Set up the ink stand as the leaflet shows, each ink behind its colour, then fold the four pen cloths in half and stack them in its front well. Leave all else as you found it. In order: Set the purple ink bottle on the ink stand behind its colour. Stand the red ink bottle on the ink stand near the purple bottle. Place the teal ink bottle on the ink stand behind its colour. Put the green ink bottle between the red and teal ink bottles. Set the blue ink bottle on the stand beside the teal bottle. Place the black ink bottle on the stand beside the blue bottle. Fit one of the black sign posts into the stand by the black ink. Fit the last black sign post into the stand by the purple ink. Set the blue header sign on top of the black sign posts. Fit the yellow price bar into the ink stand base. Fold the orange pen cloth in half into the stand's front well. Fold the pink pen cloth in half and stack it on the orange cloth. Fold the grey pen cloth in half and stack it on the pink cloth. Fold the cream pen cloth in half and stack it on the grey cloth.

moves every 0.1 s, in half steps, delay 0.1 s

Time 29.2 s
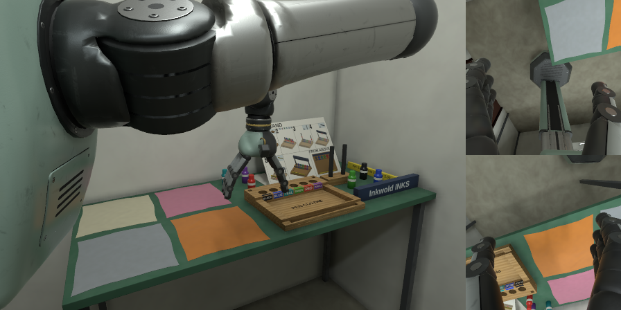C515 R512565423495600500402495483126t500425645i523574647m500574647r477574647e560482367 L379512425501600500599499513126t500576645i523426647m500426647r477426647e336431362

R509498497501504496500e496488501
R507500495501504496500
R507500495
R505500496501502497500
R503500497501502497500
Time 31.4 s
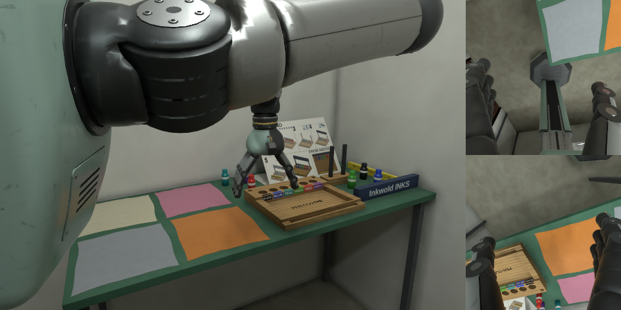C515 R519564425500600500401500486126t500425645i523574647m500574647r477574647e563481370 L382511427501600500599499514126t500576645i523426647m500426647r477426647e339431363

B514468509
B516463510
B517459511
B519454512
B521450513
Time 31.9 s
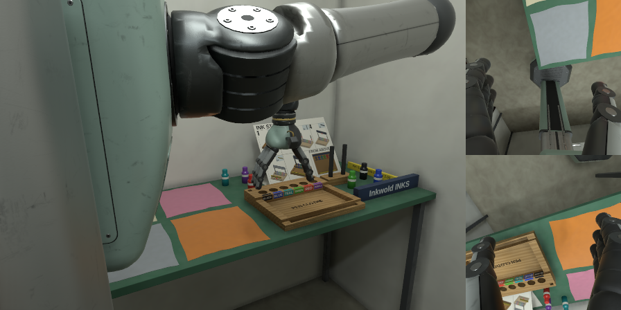C515 R533564440500600500402500482126t500425645i523574647m500574647r477574647e578481384 L396512436501600500598499518126t500576645i523426647m500426647r477426647e355431370

B523447514
B524444515
B525442516
B526439517
B527437517
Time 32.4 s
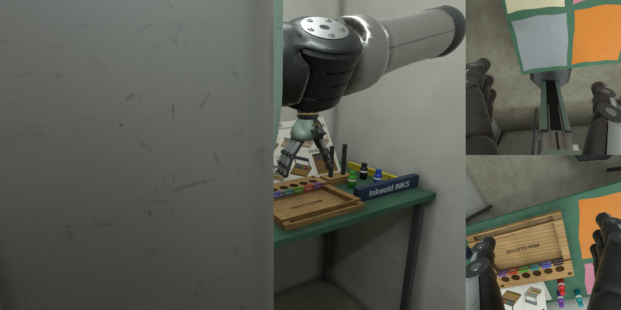C515 R553565463500600500403500477126t500425645i523574647m500574647r477574647e601481410 L417512452501600500597499523126t500576645i523426647m500426647r477426647e379431383

B527435518
B528435518
B529433518
B528434517
B527435517
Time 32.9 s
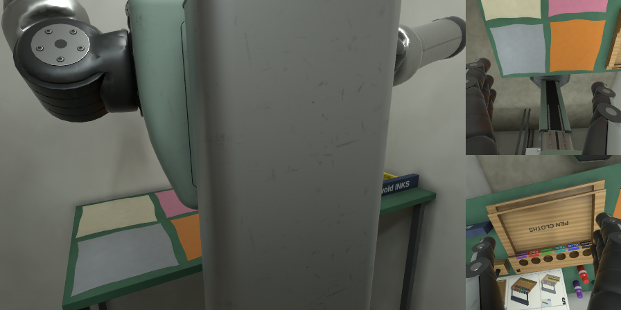C515 R576565492500600500405500470126t500425645i523574647m500574647r477574647e627481442 L441512471501600500595499530126t500576645i523426647m500426647r477426647e407431400

B527436518
B528437518
B526440516
B525441515
B524443516
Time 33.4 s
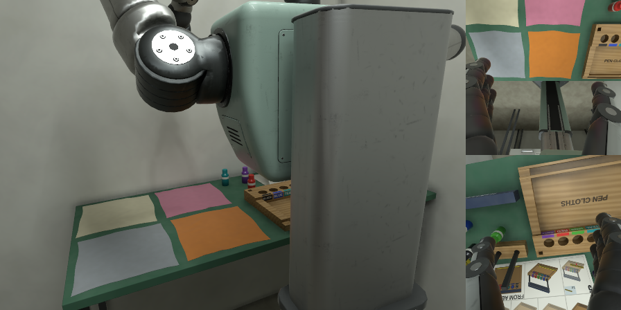C515 R596565521500600500407500464126t500425645i523574647m500574647r477574647e650481474 L462512492501600500593499536126t500576645i523426647m500426647r477426647e433431418

B523446515
B521450513
B520454512
B518458512
B515463510
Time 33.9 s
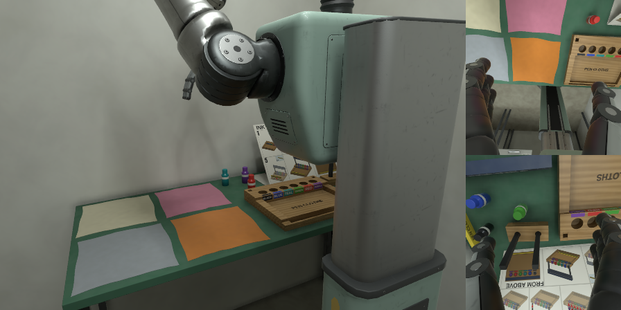C515 R610565545500600500409500459126t500425645i523574647m500574647r477574647e667481503 L479512509501600500591499541126t500576645i523426647m500426647r477426647e454431435

B513467509
B512472507
B510478506
B507483505
B504489503
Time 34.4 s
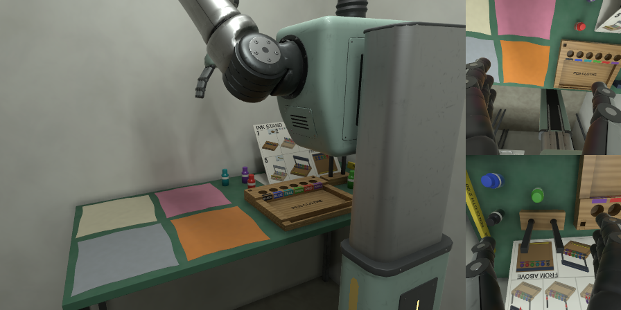C515 R617565559500600500410500456126t500425645i523574647m500574647r477574647e677481520 L487512519501600500590500544126t500576645i523426647m500426647r477426647e465431445

B502494501
hold
hold
hold
hold
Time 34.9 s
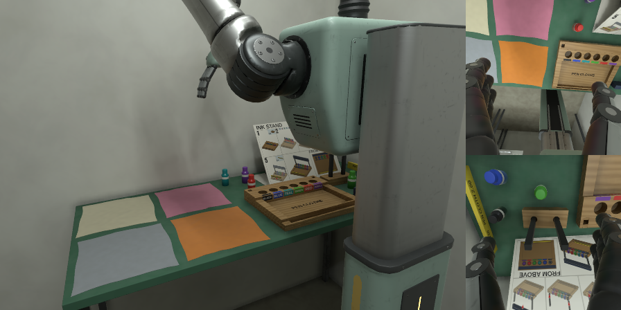C515 R618564561500600500410500456126t500425645i523574647m500574647r477574647e678481523 L488511520501600500590499544126t500576645i523426647m500426647r477426647e467431446

hold
hold
hold
hold
L498506501500496500500t500496500i500504500m500504500r500504500
L500512506499490498500t500493500i500507500m500507500r500507500
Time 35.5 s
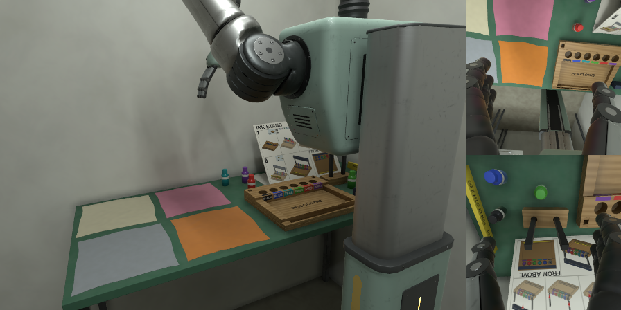C515 R618565561500600500410500456126t500425645i523574647m500574647r477574647e678481523 L488512520501600500590499544126t500576645i523426647m500426647r477426647e467431447

L500520513499484496500t500490500i500510500m500510500r500510500
L499528515500480494500t500489500i500510500m500510500r500510500
L497534520500474494500t500490500i500511500m500511500r500511500
L495534523498470494500t500492500i500511500m500511500r500511500
L498536524498470494500t500494500i500511500m500511500r500511500
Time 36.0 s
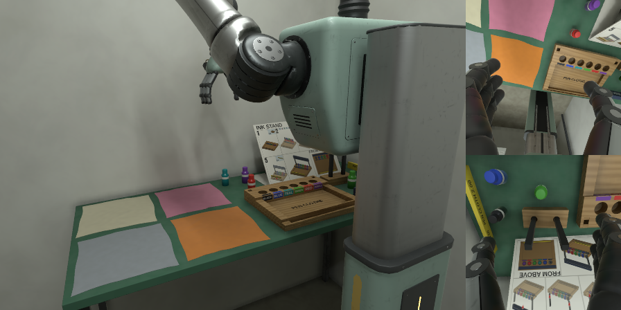C515 R618565561500600500410500456126t500425645i523574647m500574647r477574647e678481523 L488517525505600499581496558106t500563645i523439647m500439647r477439647e465435451

L501536525500470494500t500495500i500511500m500511500r500511500
L500536523500470494500t500494500i500511500m500511500r500511500
L498536524500470494500t500493500i500511500m500511500r500511500
L498536524500472494500t500491499i500511500m500511500r500511500
L498538524500470494500t500490499i500512500m500512500r500512500
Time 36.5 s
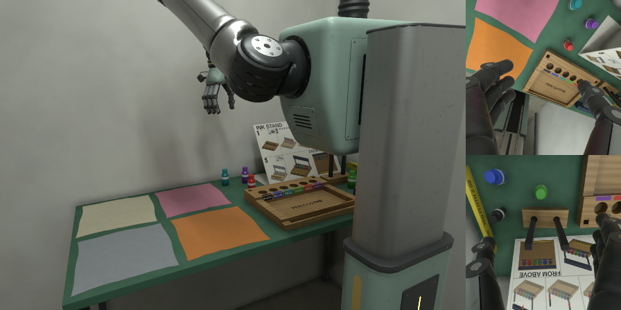C515 R618565561500600500410500456126t500425645i523574647m500574647r477574647e678481523 L488527532511599500561494579082t500555646i523455647m500455647r477455647e463444459

L498538524500470494500t500490500i500505500m500505500r500505500
L498536524499470492500t500490500i500505500m500505500r500505500
L498534524500470494500t500490500i500503500m500503500r500503500
L498536524500470494500t500490500
L499536522500470494500t500497499i500503499m500503499r500503499
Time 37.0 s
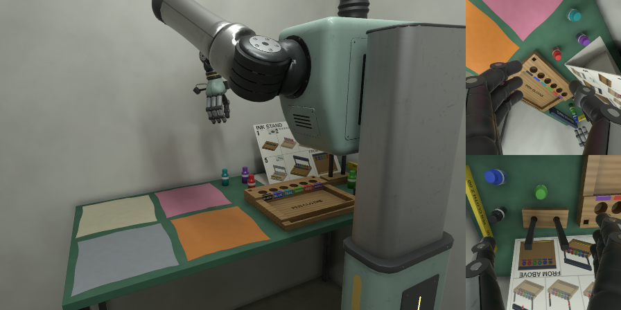C515 R618565561500600500410500456126t500425645i523574647m500574647r477574647e678481523 L487537540517598502535492593060t500543645i523465647m500465647r477465647e460453464

L498536524498470494500t500487497i500508498m500508498r500508498
L498536524497470492500t500498500i500501500m500501500r500501500
L500536523500472494500t500495500i500501500m500501500r500501500
L498536524500470494500t500501501i500496501m500496501r500496501
L498536524500470494500
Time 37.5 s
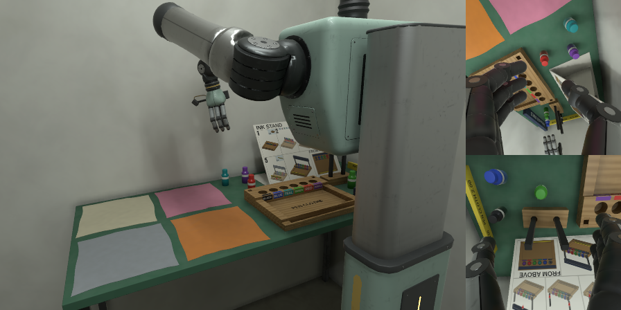C515 R618565561500600500410500456126t500425645i523574647m500574647r477574647e678481523 L487547547522597506507493600046t500534644i523470646m500470646r477470646e458462469

L500538523500470494500
L500536523500470494500
L498536524500470494500
L498536524499470492500
L498536524499470492500
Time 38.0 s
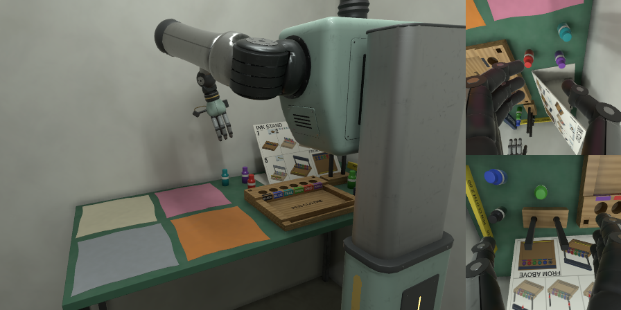C515 R618565561500600500410500456126t500425645i523574647m500574647r477574647e678481523 L487557555526596511477495597049t500534645i523467647m500467647r477467647e457472473

L500536523500470494500
L499536522498470494500
L500536523498470494500
L499544526501472496500
L499552526501476496500
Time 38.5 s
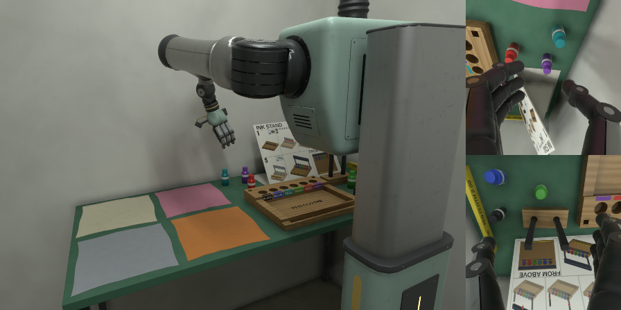C515 R618565561500600500410500456126t500425645i523574647m500574647r477574647e678481523 L487566562528595517450499587049t500534645i523467647m500467647r477467647e458482476

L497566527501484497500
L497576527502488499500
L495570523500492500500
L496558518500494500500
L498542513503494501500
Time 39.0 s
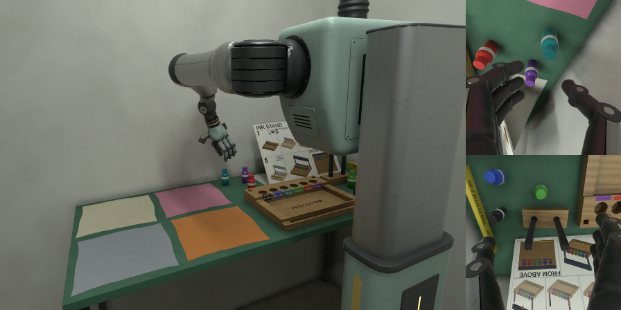C515 R618565561500600500410500456126t500425645i523574647m500574647r477574647e679481523 L486584570527594521438501578049t500534645i523467647m500467647r477467647e465494482

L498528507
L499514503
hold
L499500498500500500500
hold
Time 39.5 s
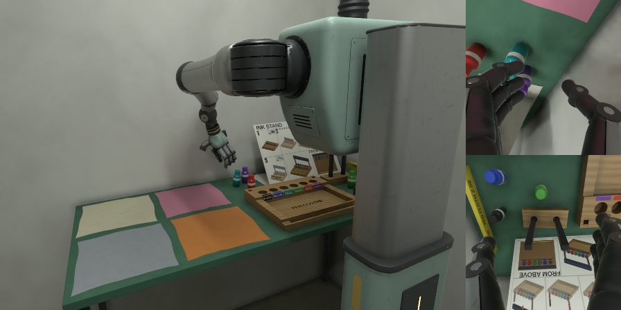C515 R618565561500600500410500456126t500425645i523574647m500574647r477574647e679481523 L486591573526594522436500576049t500534645i523467647m500467647r477467647e468499484

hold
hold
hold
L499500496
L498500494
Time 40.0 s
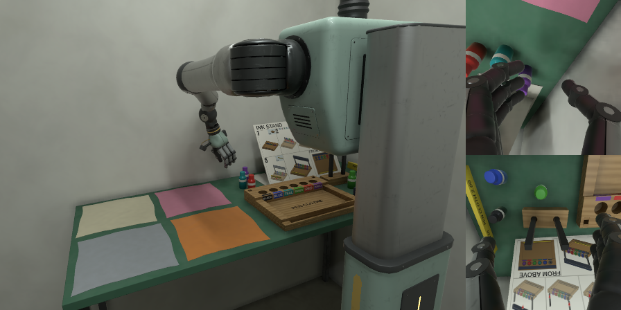C515 R618565561500600500410500456126t500425645i523574647m500574647r477574647e679481523 L486591573526594522436500576049t500534645i523467647m500467647r477467647e468499484

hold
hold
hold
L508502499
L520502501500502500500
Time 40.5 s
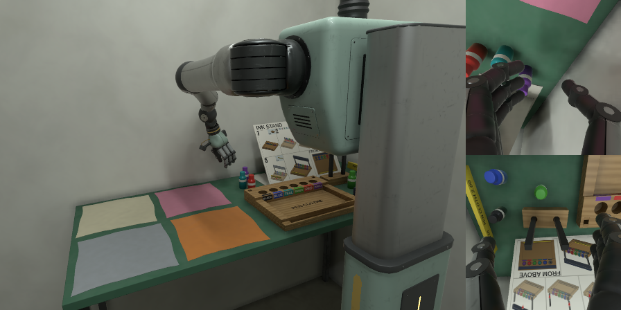C515 R618565561500600500410500456126t500425645i523574647m500574647r477574647e679481523 L486591572526594522436500576049t500534645i523467647m500467647r477467647e468499484

L532502506
L541502509500504500500
L550502510500506500500
L555500510500506500500
L557500511502506499500
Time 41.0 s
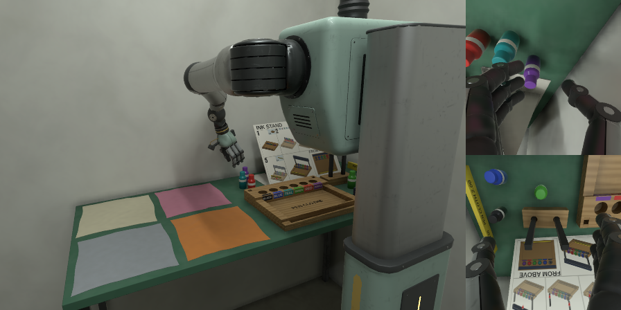C515 R618565561500600500410500456126t500425645i523574647m500574647r477574647e679481523 L497591575527594521439500579049t500534645i523467647m500467647r477467647e473499487

L557504509502506499500
L548518508500504500500
L534534507500504500500
L518540502
L504538499
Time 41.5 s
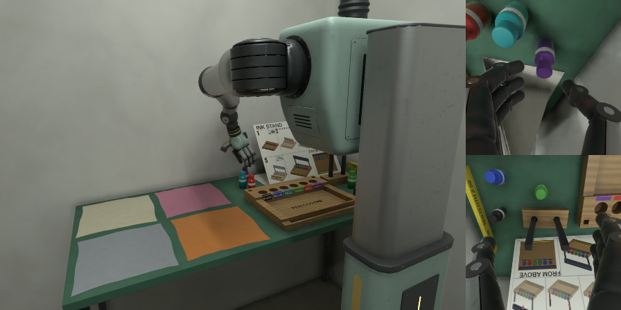C515 R619565561500600500410500456126t500425645i523574647m500574647r477574647e678481523 L509596578528594520442500582049t500534645i523467647m500467647r477467647e484503491

L497530497
L499520496
L499512496
hold
hold
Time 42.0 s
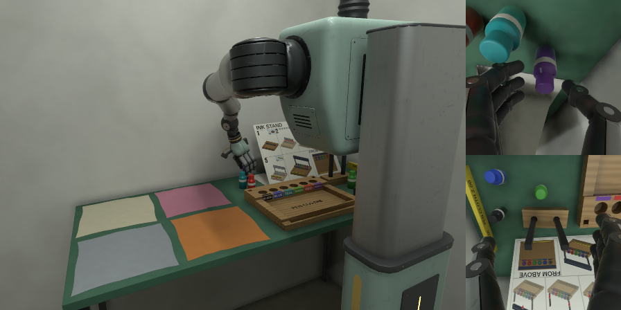C515 R618565561500600500410500456126t500425645i523574647m500574647r477574647e678481523 L509602578528594520442500582049t500534645i523467647m500467647r477467647e487507492

hold
Lt500497500i500504500m500504500r500504500
L497500497t500493500i500507500m500507500r500507500
Lt500490500i500510500m500510500r500510500
Lt500488500i500512500m500512500r500512500
Lt500491500i500508500m500508500r500508500
Lt500494498i500503499m500503499r500503499
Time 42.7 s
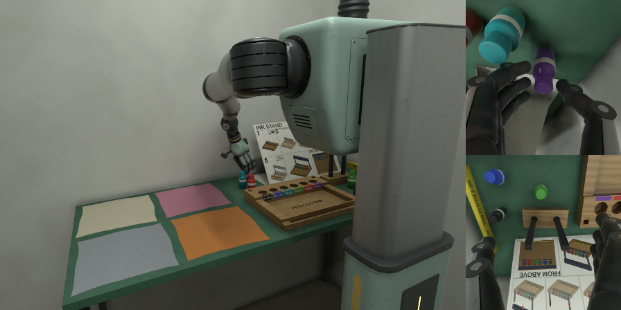C515 R618565561500600500410500456126t500425645i523574647m500574647r477574647e678481523 L509602578528594520442500582029t500525645i523478647m500478647r477478647e487507492

Lt500499500i500501500m500501500r500501500
Lt500498500i500504500m500504500r500504500
Lt500497500i500502500m500502500r500502500
Lt500489496i500506498m500506498r500506498
Lt500501500i500502500m500501500r500502500
Lt500495499i500503500m500504499r500503500
